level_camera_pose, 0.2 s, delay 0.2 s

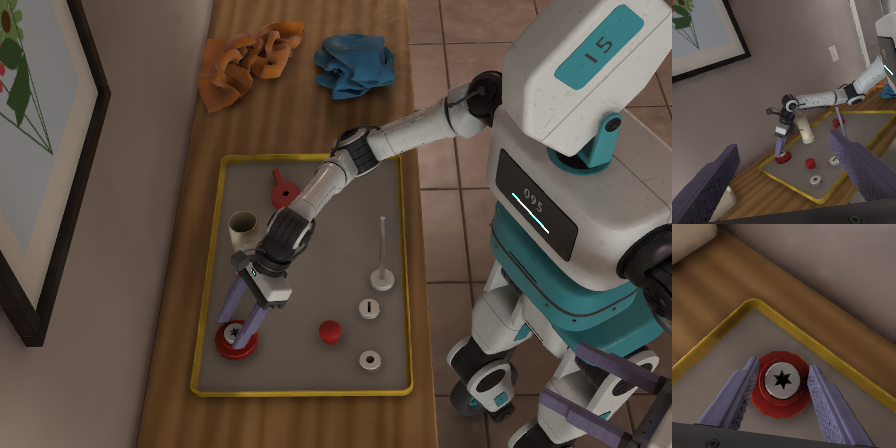R -252 1355 857, -48 83 -28, -51 0 86, 58. L 291 1066 587, -79 9 61, 61 23 76, 107. Base. Camera 1410, -3 77 63, 100 4 0
R437839464452583472449500586058 L573767397421509561561523576107 B500500500

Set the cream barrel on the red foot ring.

R442827471459588476427485567082 L553777407420517558560518578106
